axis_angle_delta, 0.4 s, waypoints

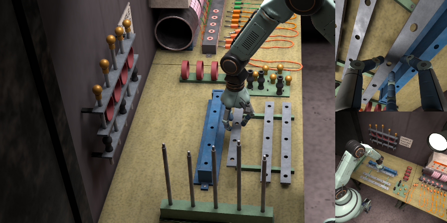R 437 -150 89, 0 0 -100, 100 -1 0, 41, tips 0 -26 146, 25 16 148, -25 16 148. Base. Camera 322 1302 1319, 18 -76 -63, -98 -17 -8

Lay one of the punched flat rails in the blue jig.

position: 7.0 0.0 1.0; rotation: 0.08 0.41 0.91 0.1; gripper: 2.6; thumb: 0.0 1.6 -0.7; index: -0.6 -1.1 -0.3; middle: 0.6 -1.1 -0.3
base: 0.0 0.0 0.0
